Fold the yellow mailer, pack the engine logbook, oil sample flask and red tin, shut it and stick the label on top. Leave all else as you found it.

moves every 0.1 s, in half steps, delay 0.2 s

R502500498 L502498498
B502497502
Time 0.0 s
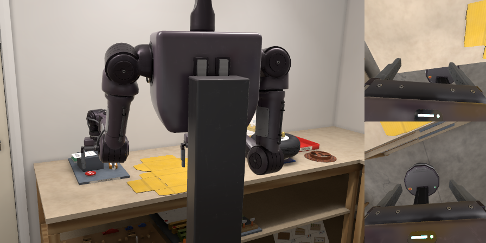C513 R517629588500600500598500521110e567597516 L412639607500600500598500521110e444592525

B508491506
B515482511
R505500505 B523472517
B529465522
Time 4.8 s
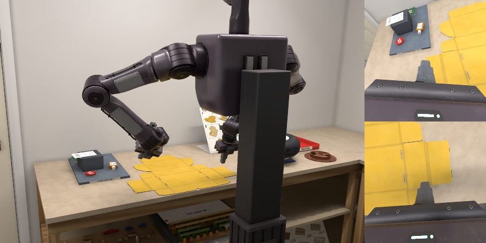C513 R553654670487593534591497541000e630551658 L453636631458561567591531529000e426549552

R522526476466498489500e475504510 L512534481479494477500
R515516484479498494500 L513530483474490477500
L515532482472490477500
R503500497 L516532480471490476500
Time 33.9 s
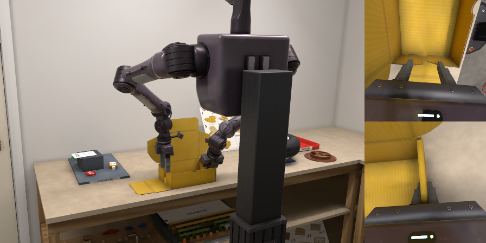C513 R533671675481589542590499543009e611565657 L482656648504600503541501409056e445544597

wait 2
R498522499e489502500 L498492493
R498508499e496496505 L497472492498498499519
R498504499 L481472493500484500500
L468486483502472501500
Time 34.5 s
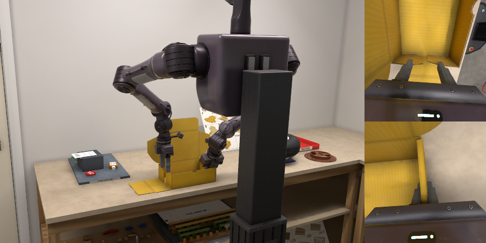C513 R533671675481589541590500543009e611564657 L481655648505600502541500409057e444543597

L462498475502468501500
L462500477500466500500e481498476
L463500479500464500500
L460502481499466502500
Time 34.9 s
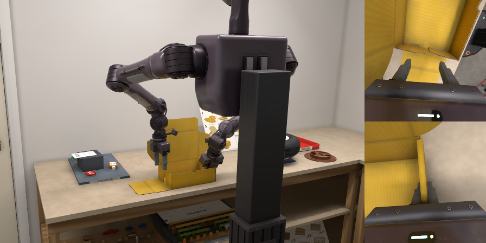C513 R533671675481589541590500543009e611564658 L475652645504600503556500417071e438542591

L461504479499466502500
L461502479500466500500
L463504479502466501500
L460504481502466501500
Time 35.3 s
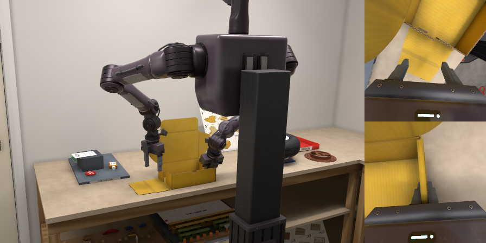C513 R533671675481589541590500543009e611564657 L466652641502600504576501435075e434542584

L460506481500466500500
L462510481500466500500
L464514482502466501500e493504480
L463514484502466501500e494502483
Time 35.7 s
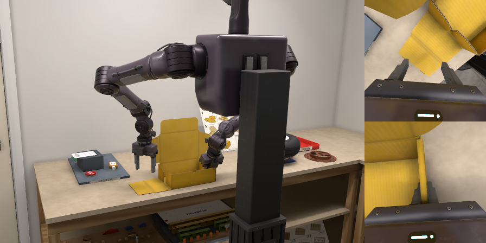C513 R533671675481589541590500543009e611564657 L458653637501600505591501458075e431542577

L463516484502466501500
L465518485502466501500
L465520485502466501500
L467522485503466499500
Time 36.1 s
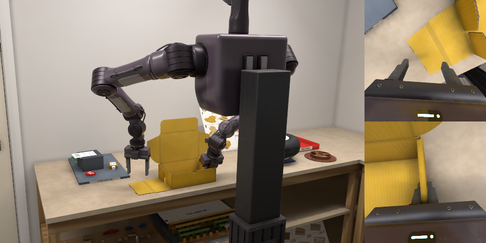C513 R533671675481589541590500543009e611564657 L449656633500600506599501483075e429543572

L467522485503466499500
L467522485500466500500
L464520486502466501500
L467520485503466499500
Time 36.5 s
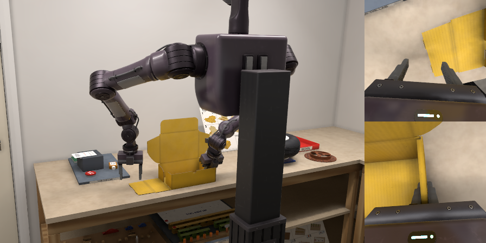C513 R533671675481589541590500543009e611564657 L442661630498600507600501510075e428546568

L468520483503466499500
L469520486503468499500
L482512491502482501500
L494502498e501498509
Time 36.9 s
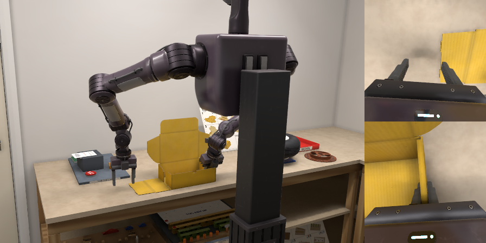C513 R533671675481589541590500543009e611564657 L434666627497600507593500536075e428549564

hold
L503498499500500500500
L503498499
L503502499
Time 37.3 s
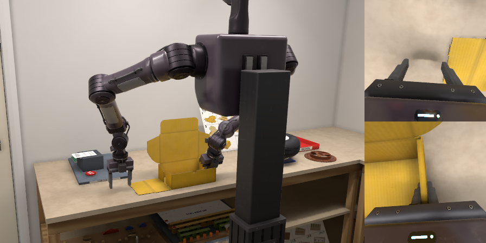C513 R533671675481589541590499543009e611564657 L431668626496600508590500543075e428549564

L510522502
L516538502500498500500
L519528505
L519504507
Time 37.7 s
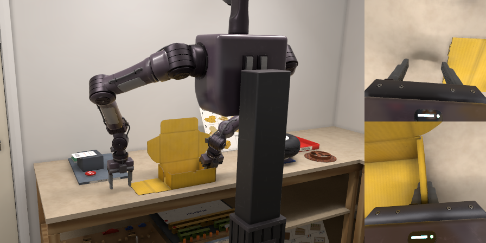C513 R533671675481589541590499543009e611564657 L432670626496600508590500543075e429550565

L517484506506500496500
L515468506510500491500
L524452509514500486500
L533444515516500485500
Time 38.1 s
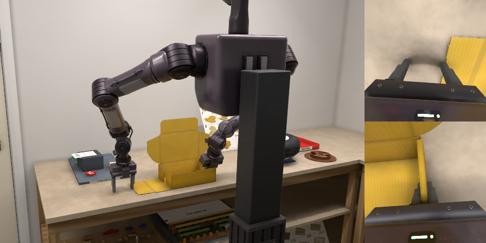C513 R533671675481589541590499543009e611564657 L434672627497600509590499545074e430552566

L544446519520500486500
L551456524521500489500
L555478525519498494500e497496486
L557502526519498501500e503508499
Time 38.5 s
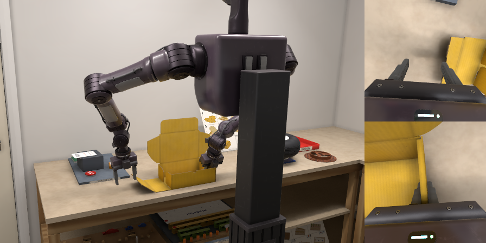C513 R533671675481589541590499543009e611564657 L439662629505598520589486544074e426547557

L554526522518498505500
L548532520517496506500
L541506516517496506500
L537474514516498508500
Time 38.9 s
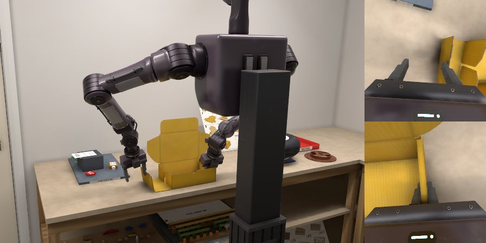C513 R533671675481589541590499543009e611564657 L449662635505594534588480543075e426549555

L537460514514498508500
L542458518512498507500
L549460523510498508500
L554466527505498510500e508508531
